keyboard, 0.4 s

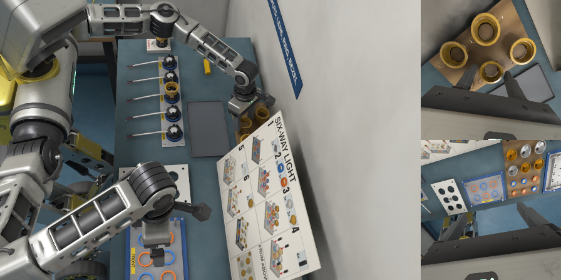R -50 770 287, 0 100 0, 11 0 -99, 110. L 189 1041 781, 12 99 -10, -67 0 -75, 60. Base. Camera 1081, 6 83 56, 100 -7 0

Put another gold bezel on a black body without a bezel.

L> r3 x17
